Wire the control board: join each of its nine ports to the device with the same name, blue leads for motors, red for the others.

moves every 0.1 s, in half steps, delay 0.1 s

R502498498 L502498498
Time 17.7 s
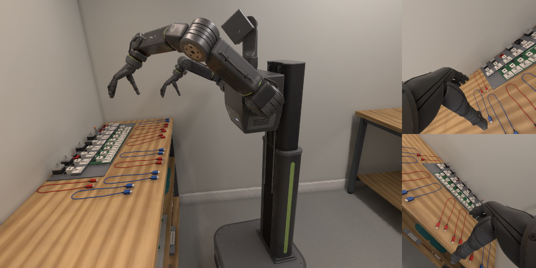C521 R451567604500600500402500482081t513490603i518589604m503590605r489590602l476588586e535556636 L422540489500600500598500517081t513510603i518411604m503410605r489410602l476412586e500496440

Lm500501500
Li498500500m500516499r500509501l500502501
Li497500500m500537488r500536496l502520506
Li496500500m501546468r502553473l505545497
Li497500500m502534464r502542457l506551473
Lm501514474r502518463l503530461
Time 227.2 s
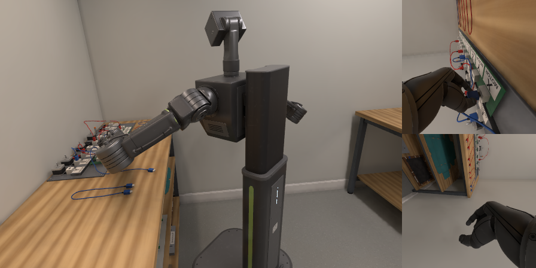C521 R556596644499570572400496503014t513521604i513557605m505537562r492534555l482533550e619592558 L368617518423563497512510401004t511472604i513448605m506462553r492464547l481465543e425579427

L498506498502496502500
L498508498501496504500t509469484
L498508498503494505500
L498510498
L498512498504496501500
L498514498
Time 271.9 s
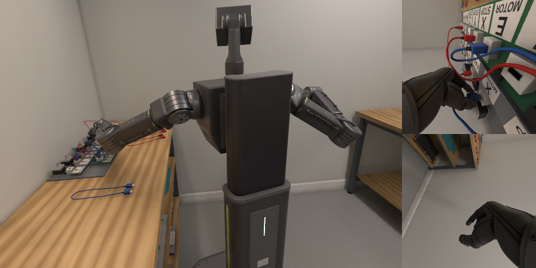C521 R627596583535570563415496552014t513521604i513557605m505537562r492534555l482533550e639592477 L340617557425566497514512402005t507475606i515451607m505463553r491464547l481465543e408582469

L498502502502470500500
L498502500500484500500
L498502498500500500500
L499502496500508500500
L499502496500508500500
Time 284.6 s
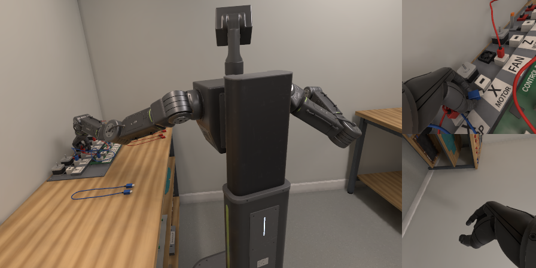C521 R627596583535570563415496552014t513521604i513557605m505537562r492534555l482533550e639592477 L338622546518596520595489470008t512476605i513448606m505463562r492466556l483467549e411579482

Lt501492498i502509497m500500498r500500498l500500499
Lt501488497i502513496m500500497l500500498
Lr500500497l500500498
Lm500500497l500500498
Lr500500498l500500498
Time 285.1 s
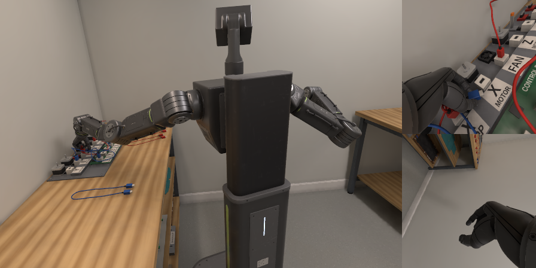C521 R627596583535570563415496552014t513521604i513557605m505537562r492534555l482533550e639592477 L338622546518596520595489470006t512475605i513449605m505463559r492466553l482467547e411579482

Lm500500497r500500498
hold
Li502512496m500500498r500500498l500500498
L500488498m500500498r500500498
L499468496
L497444493m500500498r500499498l500499498
L496426489
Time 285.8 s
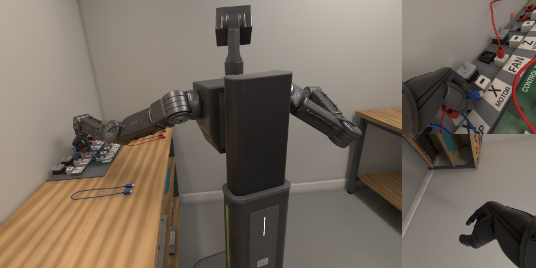C521 R627596583535570563415496552014t513521604i513557605m505537562r492534555l482533550e639592477 L338621546518596520595489470007t512475605i513449605m505463555r492467549l482466545e411579482

L499414492
L503404496
L504402501m500499499r499499499
L506410503
L508430503
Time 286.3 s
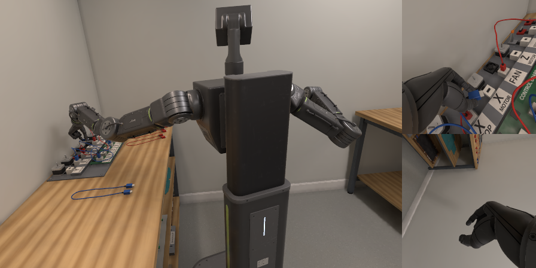C521 R627596583535570563415496552014t513521604i513557605m505537562r492534555l482533550e639592477 L338603545517596520595489470007t512476605i513450605m505462553r492465547l482465543e408573481

hold
L504480501
hold
hold
L500498498
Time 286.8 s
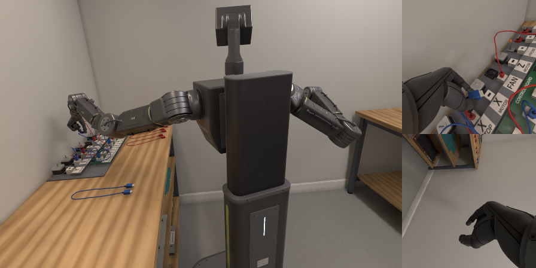C521 R627596583535570563415496552014t513521604i513557605m505537562r492534555l482533550e639592477 L338596546518596520595489470007t512476605i513450605m505462553r491465547l482465543e408571481

L505496497502502500500
L528486490504510501500e492516462
L556476481506520499500e484522424
L588468472509532497500e478520389
L610468470511540494500e475502370
L624474472513546494500e476480364
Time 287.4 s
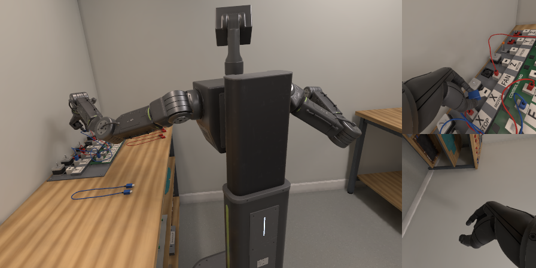C521 R627596584535570563415496552014t513521604i513557605m505537562r492534555l482533550e639592477 L345593544519596522592490463007t512476605i513450605m505462553r491465547l482465543e406574472

L632486477512548492500e479456369
L634496484512548492500e485444384
L636506486512548490500
L638512489512548490500
L640518487514548490500
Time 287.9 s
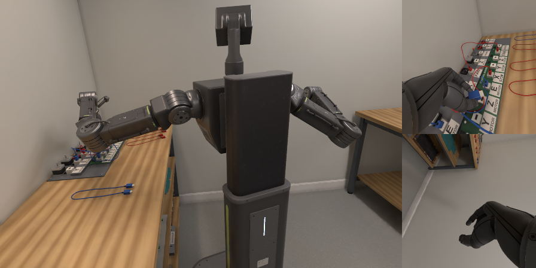C521 R627596583535570563415496552014t513521604i513557605m505537562r492534555l482533550e639592477 L369591540528593522576492436007t512476605i513450605m505462553r491465547l482465543e402568447

L642530487512546492500e508482440
L644542486511542494500
L640558485511538494500
L634570484509534493500
L629580481509528495500
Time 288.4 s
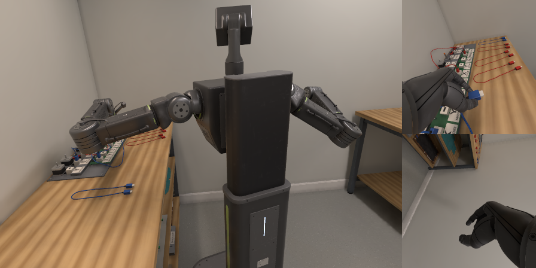C521 R627596583535570563415496552014t513521604i513557605m505537562r492534555l482533550e639591477 L400599537539590519552496414007t512476605i513450605m505462553r491465547l482465543e405569434

L625586482507526495500
L619586481507522497500
L610584484507520497500
L593578487505516497500
L573572490505514497500
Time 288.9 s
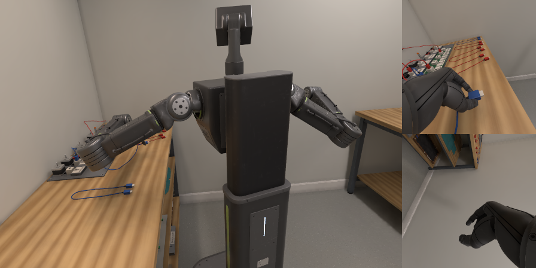C521 R627596583535570563415496552014t513521604i513557605m505537562r492534555l482533550e639591477 L422614534543589516538498407007t512476605i513450605m505462553r491465547l482465543e409579430

L546562493
L525552496
L509536497
L502520498
L500510498
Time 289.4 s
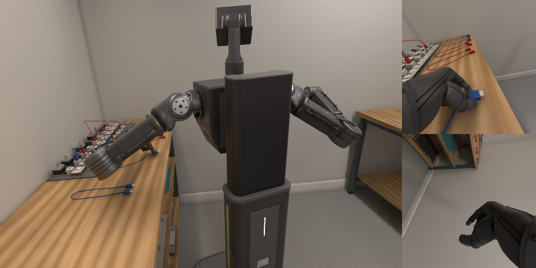C521 R627596583535570563415496552014t513521604i513557605m505537562r492534555l482533550e639591477 L432626533545588515532500405007t512476605i513450605m505462553r491465547l482465543e414586429

L500504498
hold
hold
L500500500
hold
hold
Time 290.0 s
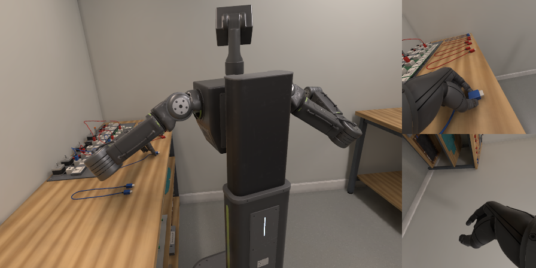C521 R627596583535570563415496552014t513521604i513557605m505537562r492534555l482533550e639592477 L432627533545588515532500405007t513475605i513450605m505462553r491465547l482465543e414586429

hold
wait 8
Lt500490497i501509497r500499500
Lt500496499i500504499
L500502498t500501500i500499500r500501500
L500504498t500501500i500499500r500501500
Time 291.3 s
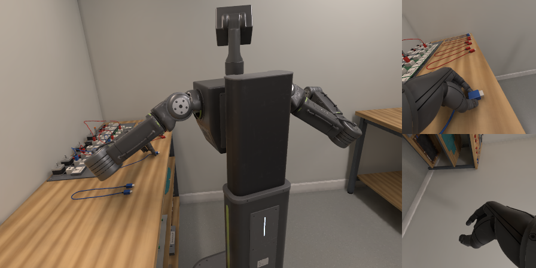C521 R627596583535570563415496552014t513521604i513557605m505537562r492534555l482533550e639592477 L432627533545588515532500405008t513476605i513448606m505462553r491465547l482465543e414586429

Lt500502500i500499500
Lt500503500i500498500
Lt500506500i500494500m500500501r500500501l500500501
Lt500508500i500491500m500502503r500501503l500500502
Lt499508500i499491500m500503505l500501502
